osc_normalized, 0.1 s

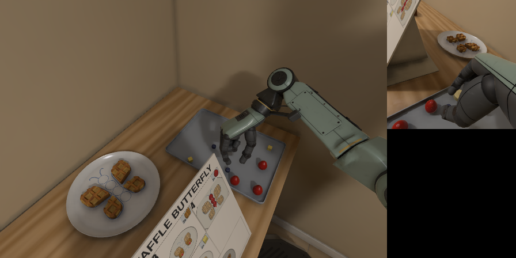R 432 94 80, -34 17 -93, 45 89 0, 13, tips 20 34 148, 21 79 150, 7 52 89, -13 48 80. Base. Camera 217 390 593, 57 -36 -74, -52 -85 2

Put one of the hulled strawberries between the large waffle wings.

[-0.057, 0.029, -0.033, -0.010, -0.017, 0.000, 0.71, 0.000, 0.000, 0.000, 0.000, 0.000, 0.000, 0.000, 0.000, 0.000, 0.000, 0.000, 0.000, 0.000, 0.000, 0.000]
